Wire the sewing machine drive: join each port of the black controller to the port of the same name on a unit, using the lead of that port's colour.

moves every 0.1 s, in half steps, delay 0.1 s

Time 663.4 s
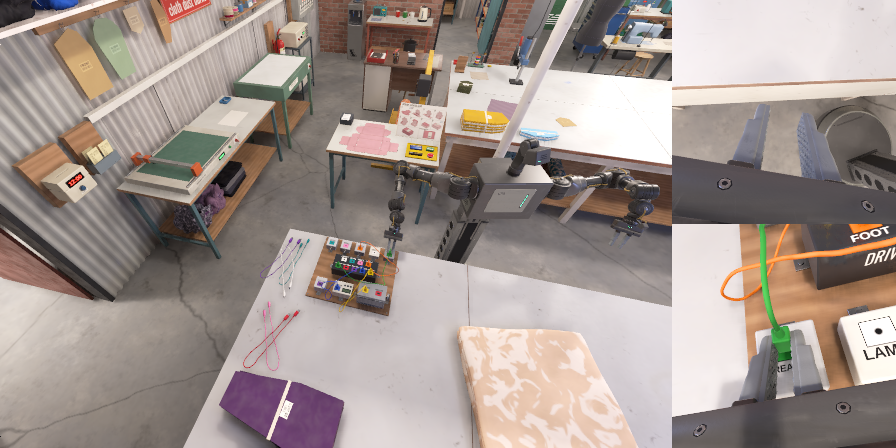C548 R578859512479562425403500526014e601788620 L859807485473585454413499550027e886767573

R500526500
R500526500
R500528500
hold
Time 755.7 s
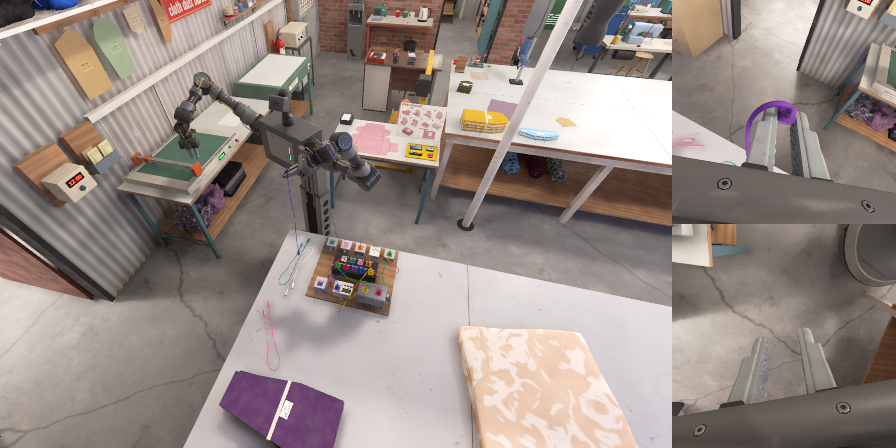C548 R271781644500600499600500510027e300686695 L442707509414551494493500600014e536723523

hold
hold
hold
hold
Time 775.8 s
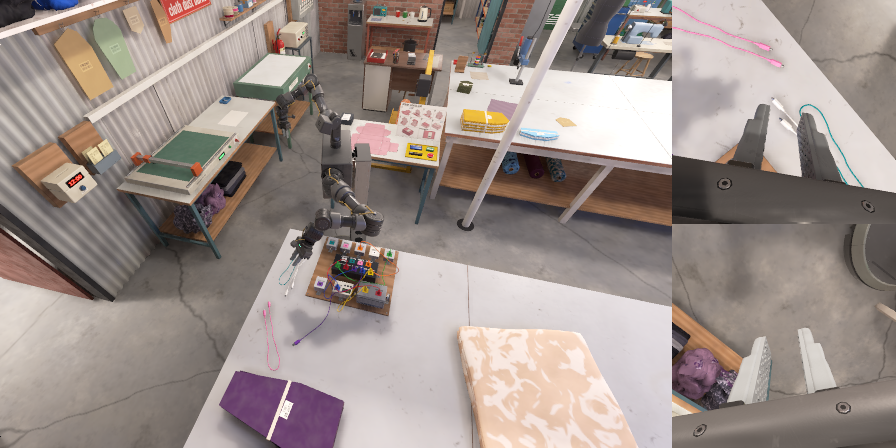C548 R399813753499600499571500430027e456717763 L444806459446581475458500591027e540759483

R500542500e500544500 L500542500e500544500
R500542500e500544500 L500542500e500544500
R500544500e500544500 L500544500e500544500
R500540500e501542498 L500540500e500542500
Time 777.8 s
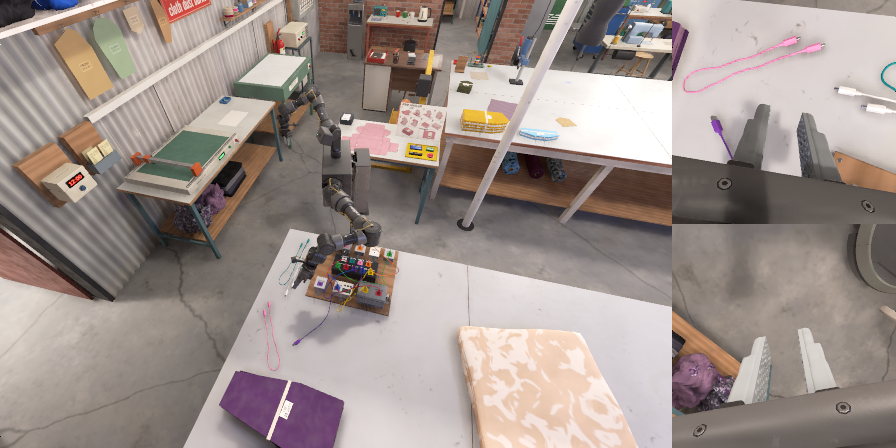C548 R399828753499600499571500430027e457733763 L445830438445577467514547587027e541778482

L505532429442556477500
L506532427443556475500
L507532428445556472500e485508490
L506530432447554468500e476502486
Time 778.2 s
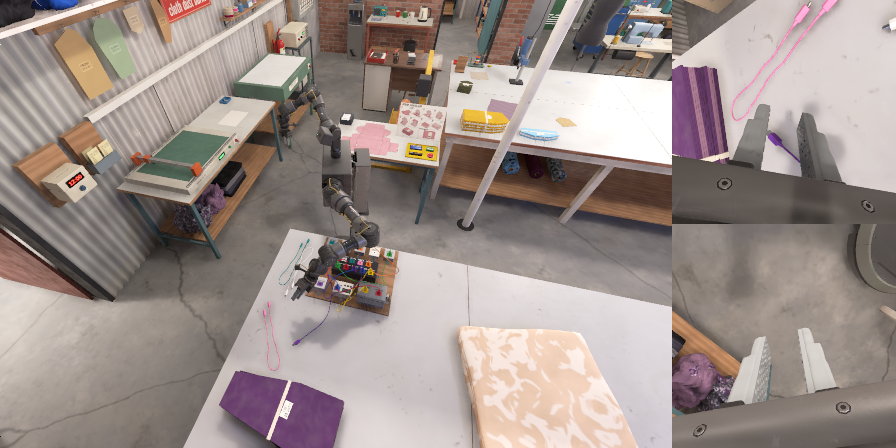C548 R399828753499600499571500430027e457733763 L446837424444573461552568552027e539778482

L504528436447554466500
L504528440447554468500
L505526443445554472500
L508526442444554473500
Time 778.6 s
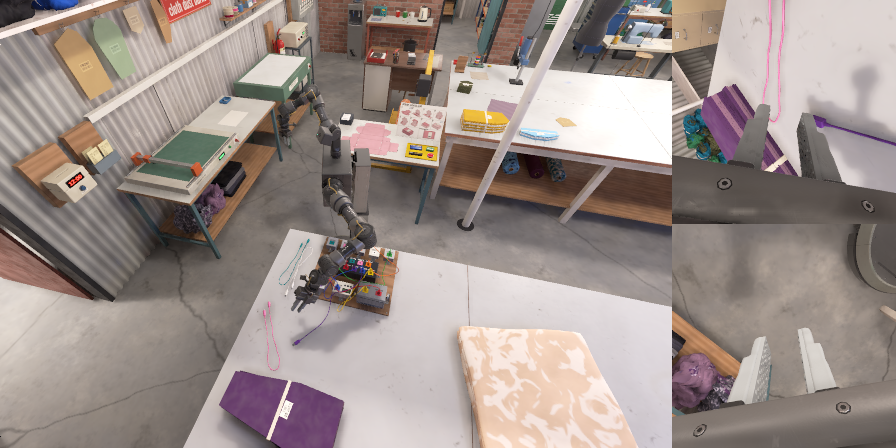C548 R399828753499600499571500430027e457733763 L447843411444570456577563503027e534777479

L506524441447556472500
L506526441448556469500
L504526444449556467500
L505526447447554468500
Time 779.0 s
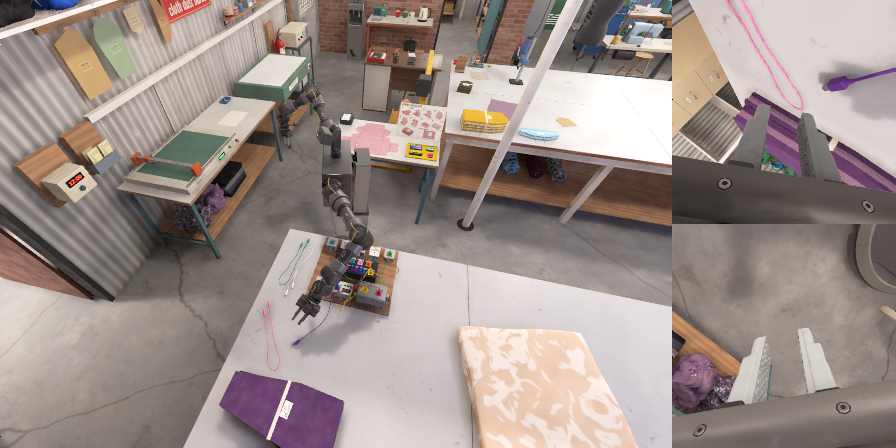C548 R399828753499600499571500430027e457733763 L449848399440565454579540453027e529777477

L506530450447554472500
L507552457454546480500
L505572467464534487500
L502570481478520494500
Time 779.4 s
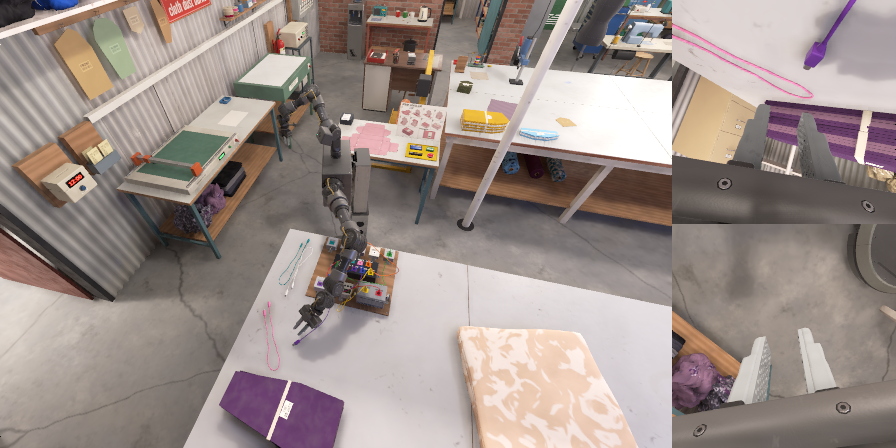C548 R399828753499600499571500430027e457733763 L450856390435561454561506421027e520781473

L499554493
L500528500
hold
hold
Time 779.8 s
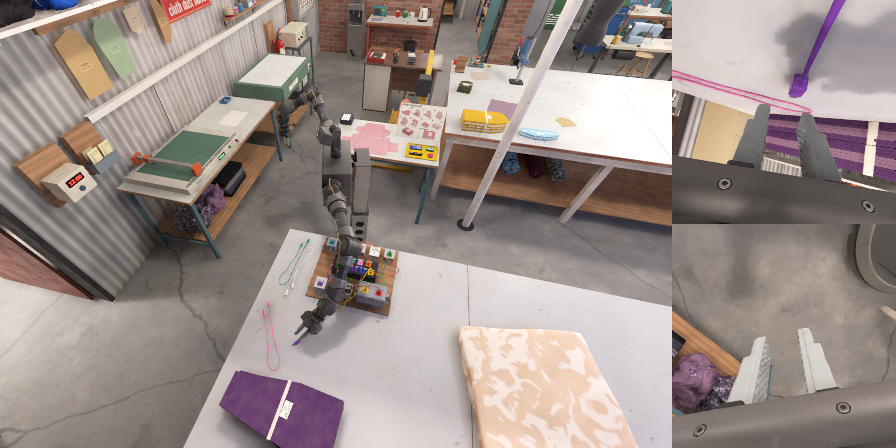C548 R399828753499600499571500430027e457733763 L450865388433559454556500417027e514789471

hold
hold
Re501500498 L494520488500498500500e486524498
L490534480e469540496
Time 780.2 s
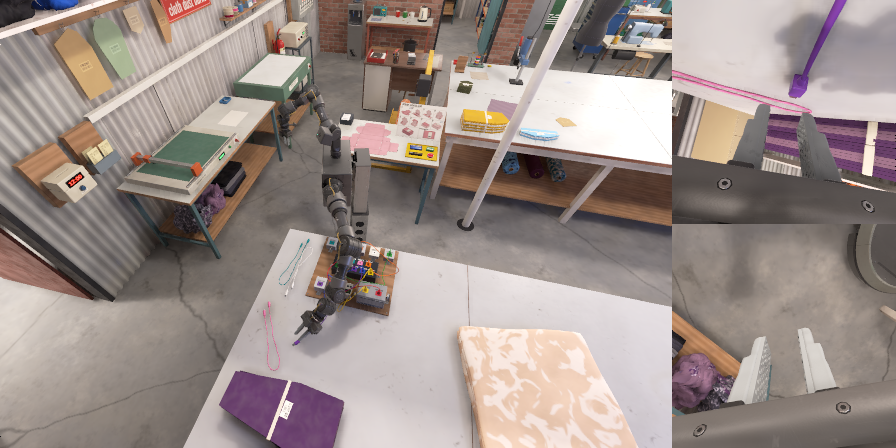C548 R399828753499600499571500430027e457733763 L450865388433559454557500418027e514789471

L488536479500498500500e474546499
L494528484e498550504
L499526493500498500473e520560509
L500518500e520550509
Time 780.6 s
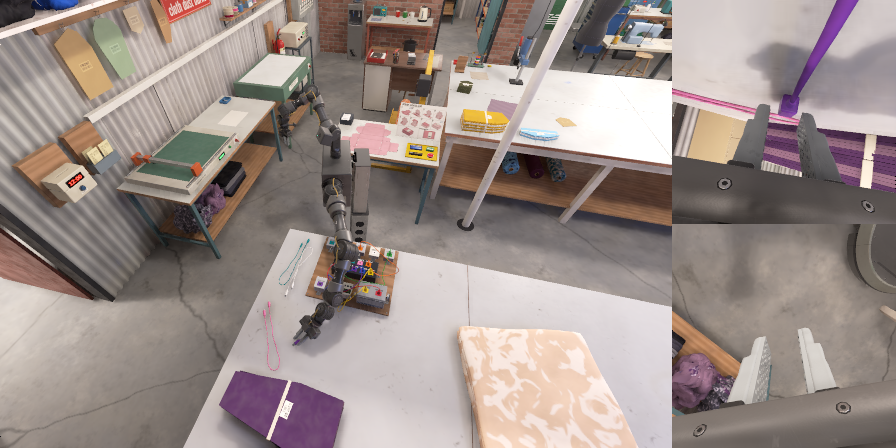C548 R399828753500600499571500430027e457733763 L448872384434559453558500418027e511798471

L498508504
hold
hold
hold
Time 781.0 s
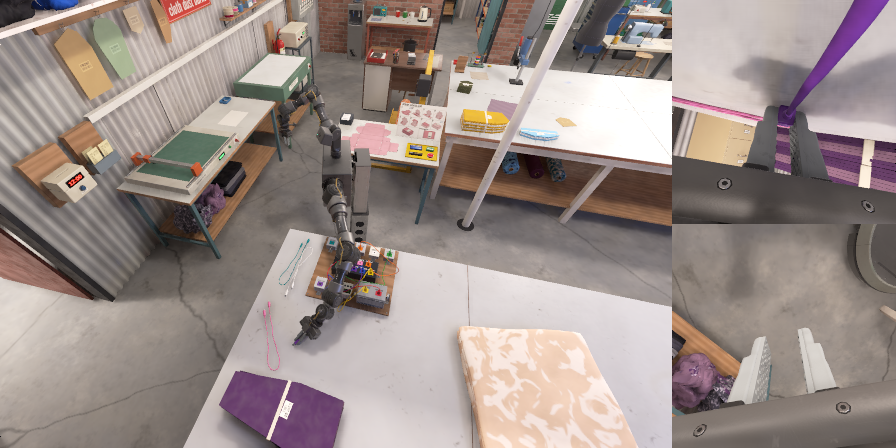C548 R399828753499600499571500430027e457733763 L448873385434559453558500419013e513804472

hold
L500484500
L499462502501502498500
L500430504502504496500
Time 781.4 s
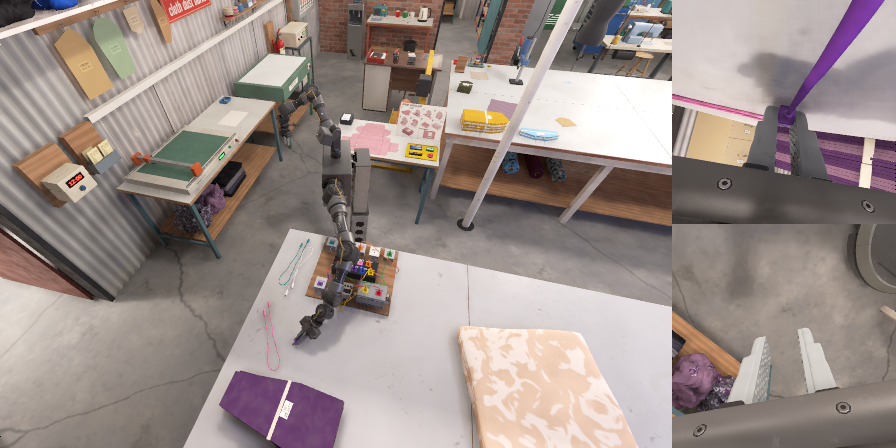C548 R399828753499600499571500430027e457733763 L448872385434559453558500419013e514803472

L502404510505506494500
L506384516507510490500
L504372520509516486500e514416502
L507366523510520485500
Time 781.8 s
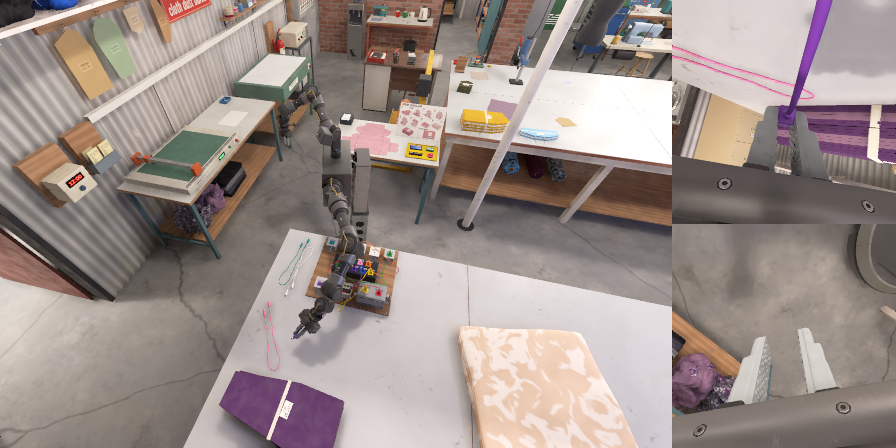C548 R399828753499600499571500430027e457733763 L449853387435564458554500416013e518790472

L506364525510520483500
L511372536512522479500
L518378555511524477500
L525398583513528473500
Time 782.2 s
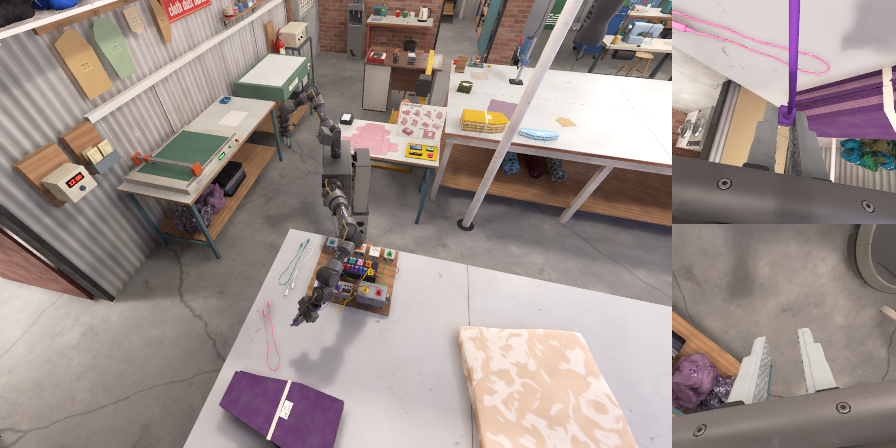C548 R399828753499600499571500430027e457733763 L451828393440575472541500409013e517772473

L533422604512530470500
L538452620511532468500
L544476627509532467500
L545502630509530467500e532436544
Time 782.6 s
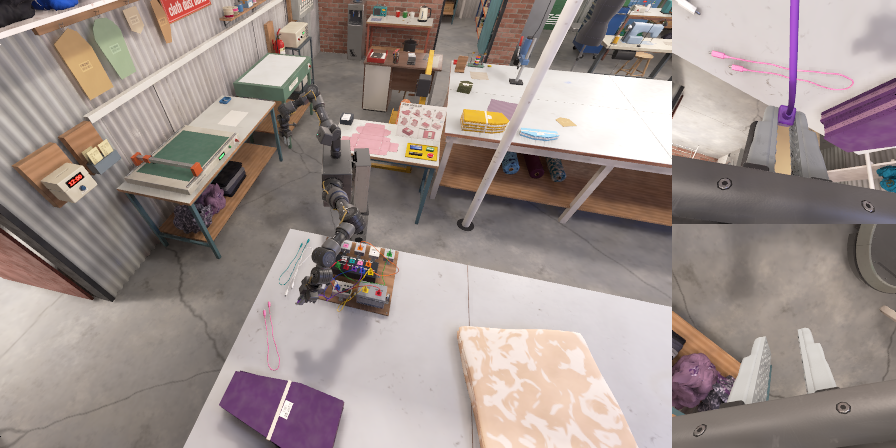C548 R399828753499600499571500430027e457733763 L457814413453587488523499403013e518750480

L547520629506530468500
L546534626505532467500
L545540623503534461500
L542542617500536458500
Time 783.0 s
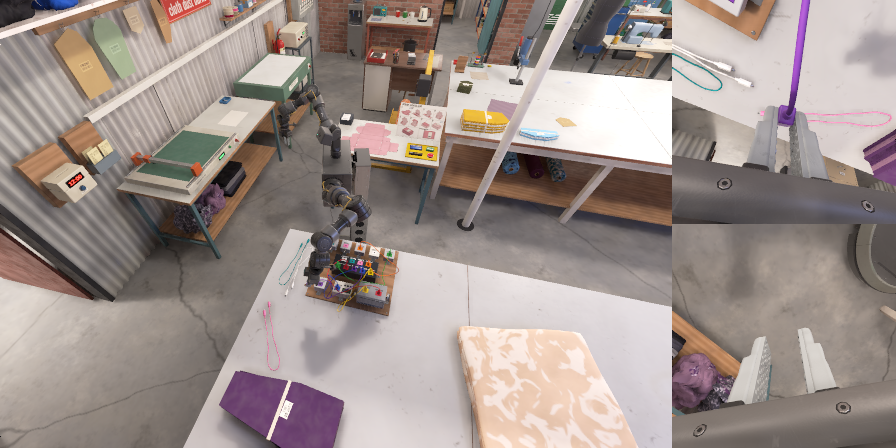C548 R399828753499600499571500430027e457733763 L465818438472596499501499400013e524739489

L539538609498538457500
L530530585497534465500
L523520559496526471500
L514510531497514483500
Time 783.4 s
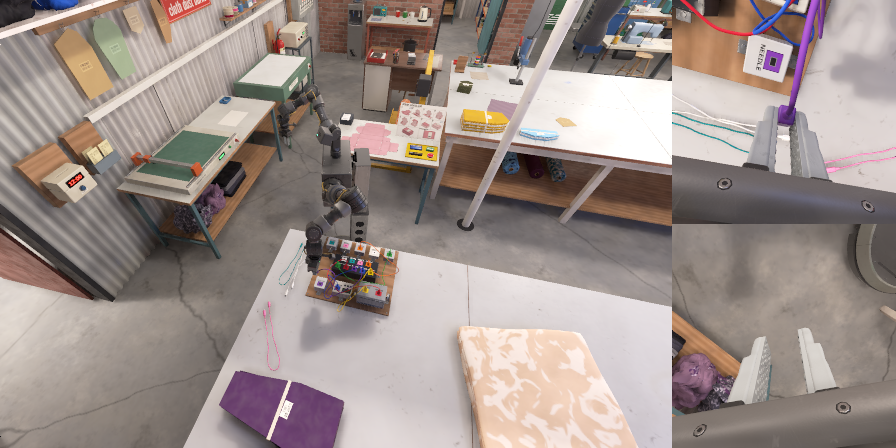C548 R399828753499600499571500430027e457733763 L472824458498600500477500403013e520730494

hold
L501502503
hold
hold
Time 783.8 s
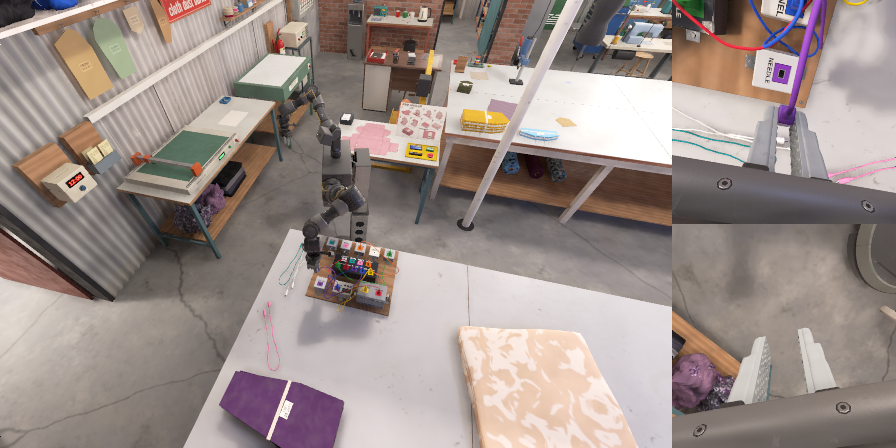C548 R399828753499600499571500430027e457733763 L473825460504600499474500404013e517728494

L502508501497500488500
L504516502491500472500
L503528504487500452500
L503536504483500439500
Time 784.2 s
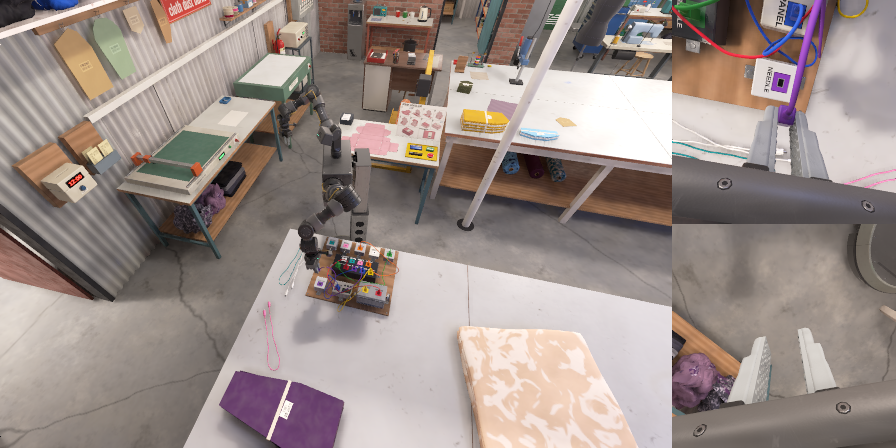C548 R399828753499600499571500430027e457733763 L474827461516599496474500404013e511727493

L503550504482500436500
L503564504484502441500
L505578503491500463500
L506584501495500482500
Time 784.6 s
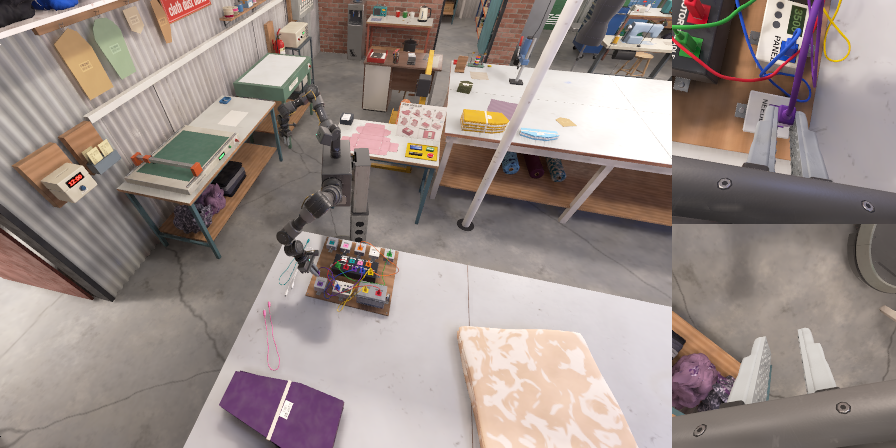C548 R399828753499600499571500430027e457733763 L474838461553583485473500404013e479732488

L504576500
L503558499
L500532500
hold
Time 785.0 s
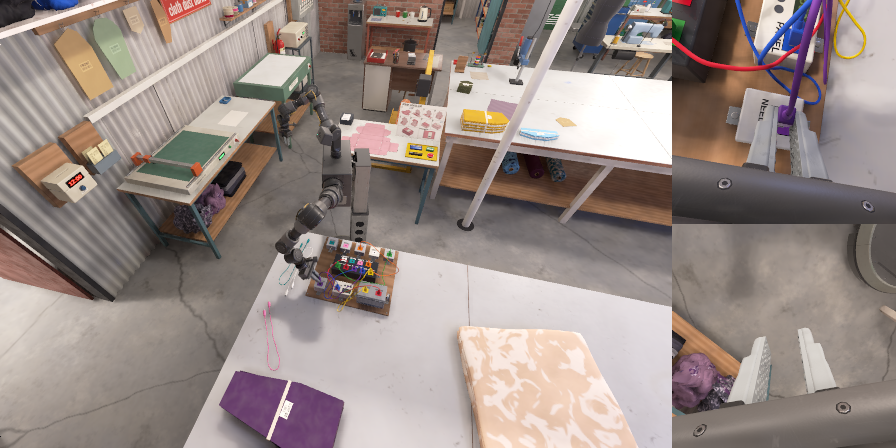C548 R399828753499600499571500430027e457733763 L475852461557581485473500404013e470745482

hold
hold
hold
hold
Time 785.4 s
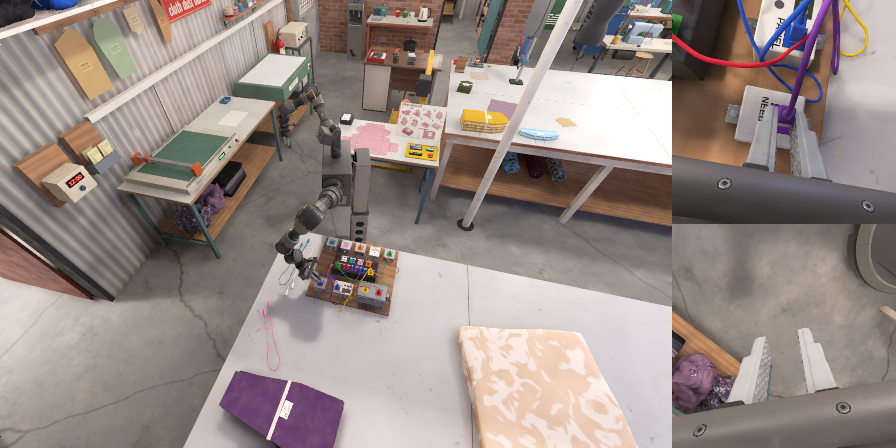C548 R399828753499600499571500430027e457733763 L474852461557581484473500404013e470746482

hold
hold
L500500500
L500504500
L501510498
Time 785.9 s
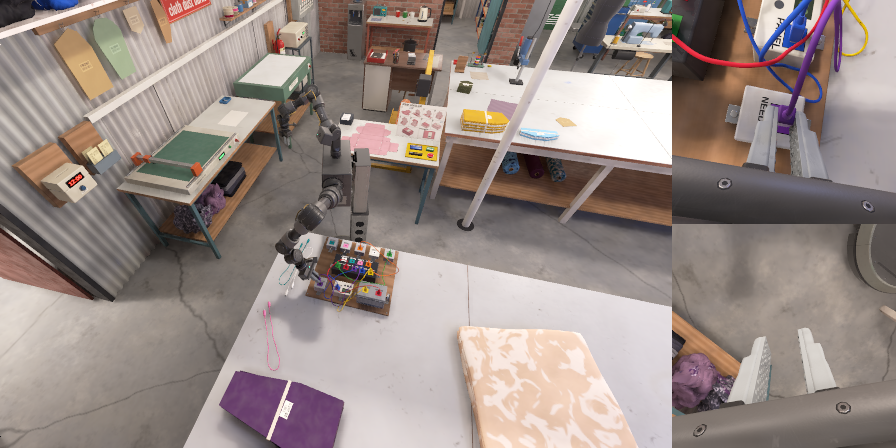C548 R399828753499600499571500430027e457733763 L474852461557581484473500404013e470746482

L501514498
L501512498
L500510500
L500510500
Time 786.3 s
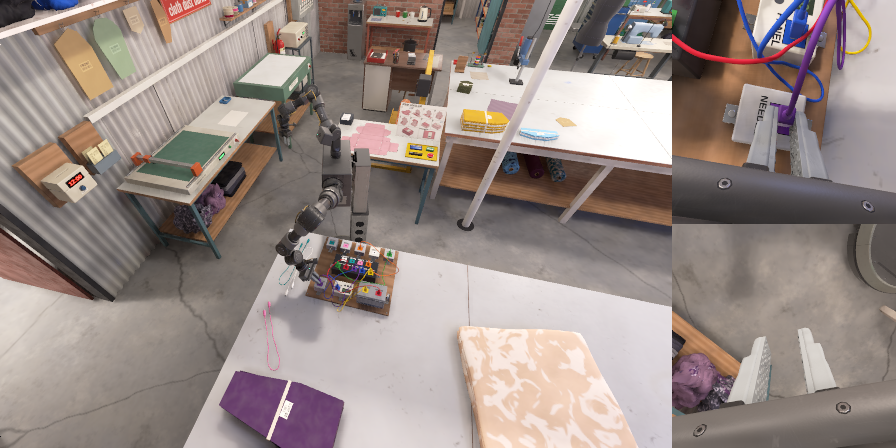C548 R399828753499600499571500430027e457733763 L475855461557581484473500404013e469748481

L500512500
L500512500
L499514502
L498514499
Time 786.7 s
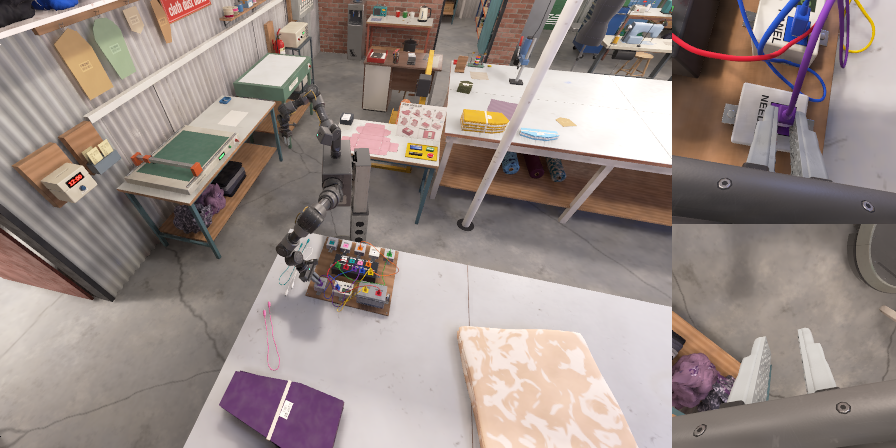C548 R399828753499600499571500430027e457733763 L475856461557581484473500404013e469750480

L498516499
L498516499501500503500
L498518499
L498520499
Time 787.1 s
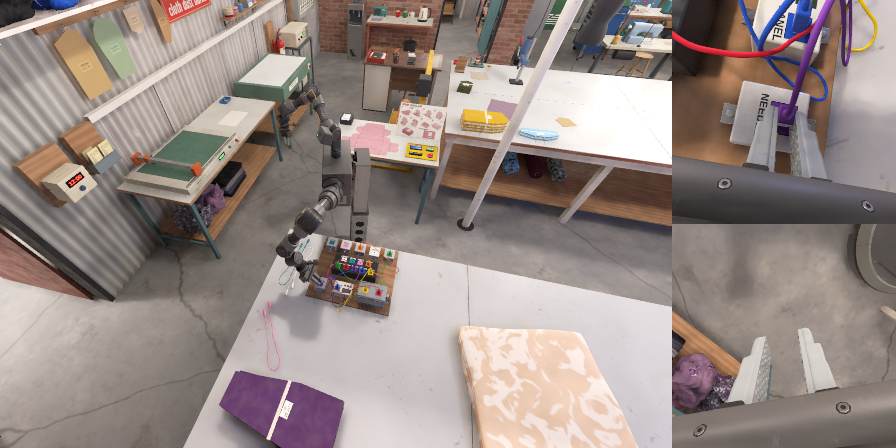C548 R399828753499600499571500430027e457733763 L475858461557580484473500404013e468751480

L498522499
L498522499
L498526499
hold
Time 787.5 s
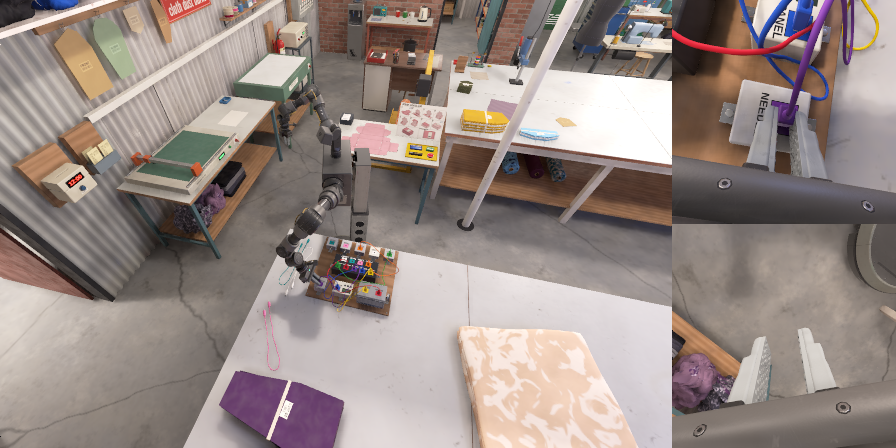C548 R399829754499600499571500430027e457733763 L475859461557580484473499404013e468752479

L498524499
L498520499
L498516499
L498510499
